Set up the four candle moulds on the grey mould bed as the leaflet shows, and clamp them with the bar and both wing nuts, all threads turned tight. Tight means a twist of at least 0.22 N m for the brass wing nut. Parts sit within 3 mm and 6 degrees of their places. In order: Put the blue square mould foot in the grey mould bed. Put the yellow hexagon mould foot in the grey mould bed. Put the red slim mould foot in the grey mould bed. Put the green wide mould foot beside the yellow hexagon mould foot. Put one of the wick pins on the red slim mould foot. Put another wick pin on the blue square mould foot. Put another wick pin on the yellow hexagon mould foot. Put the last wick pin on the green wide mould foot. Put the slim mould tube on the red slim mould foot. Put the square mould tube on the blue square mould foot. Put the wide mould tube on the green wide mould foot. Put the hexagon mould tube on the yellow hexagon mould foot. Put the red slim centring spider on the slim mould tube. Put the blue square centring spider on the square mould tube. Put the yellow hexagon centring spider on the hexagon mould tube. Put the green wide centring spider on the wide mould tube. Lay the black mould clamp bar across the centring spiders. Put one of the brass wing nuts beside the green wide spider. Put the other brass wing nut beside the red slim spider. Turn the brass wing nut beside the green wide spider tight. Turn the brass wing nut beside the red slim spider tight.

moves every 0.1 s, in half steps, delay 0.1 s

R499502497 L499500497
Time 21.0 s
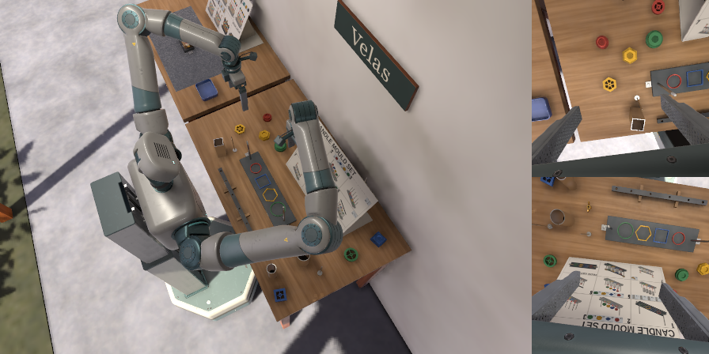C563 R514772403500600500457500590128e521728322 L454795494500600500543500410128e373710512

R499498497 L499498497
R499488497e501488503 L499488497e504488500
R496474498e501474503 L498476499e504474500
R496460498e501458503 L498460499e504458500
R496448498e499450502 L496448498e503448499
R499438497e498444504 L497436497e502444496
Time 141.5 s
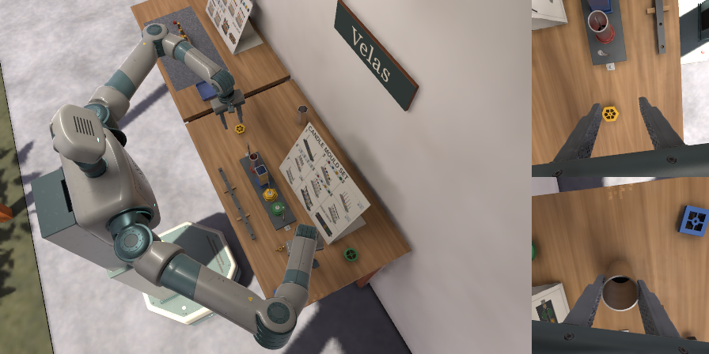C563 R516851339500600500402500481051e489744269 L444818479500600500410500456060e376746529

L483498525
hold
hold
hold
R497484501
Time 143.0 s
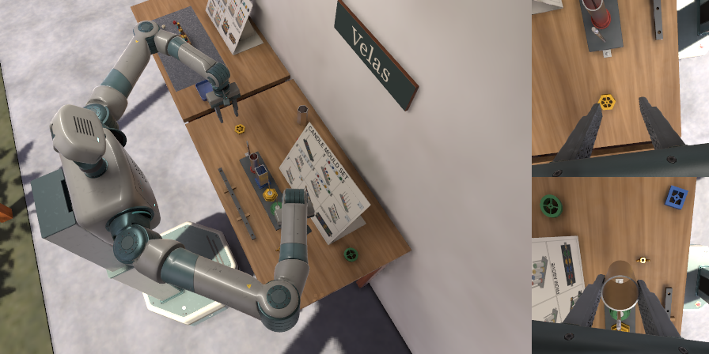C563 R507818360501600500404501471051e493729278 L440817485500600500410500456060e369744531

R458420588500488500500
R453444599502486501500
R450470607502484501500
R450500607500486500500
R454522598500488500500e519502608
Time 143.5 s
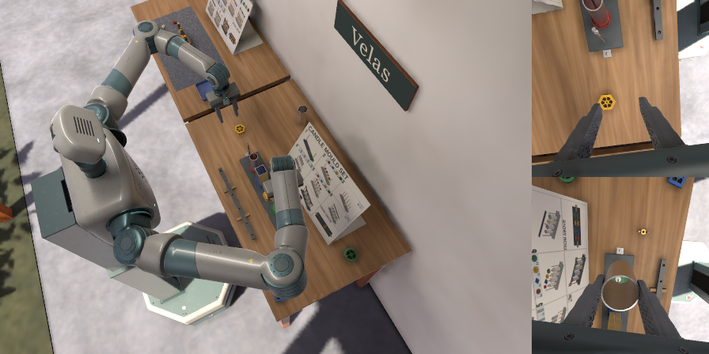C563 R497804381500600500408500461051e497720295 L440817485500600500410500456060e369744531

R466548575500490500500e516516585
R478572547502492501500e512536562
R488600523e512556538
R495618507e510570526
R498618499e508570517
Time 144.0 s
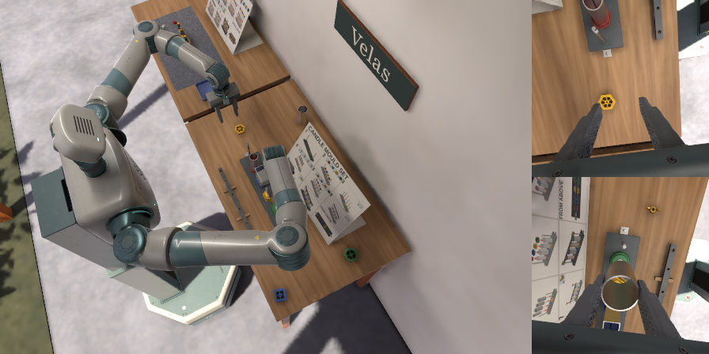C563 R491818394500600500410499456051e501725313 L440817485500600500410500456060e369744531

R498606499e505564518
R498582499e503548512
R498558499
R497532497
hold
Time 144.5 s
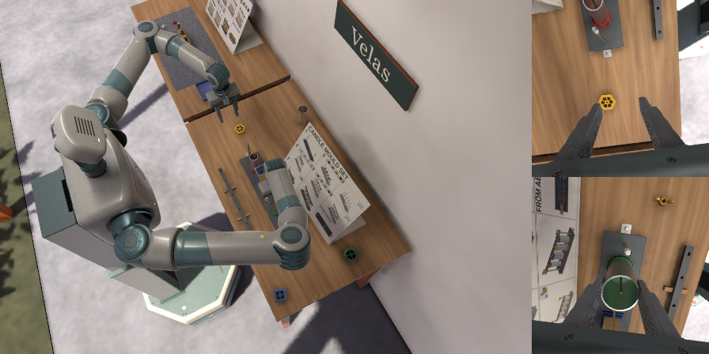C563 R491837395500600500410500456051e502737316 L440817485500600500410500456060e369744531

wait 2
R498500499
R498502499
R500514500
R499526502500502500500
R497530501
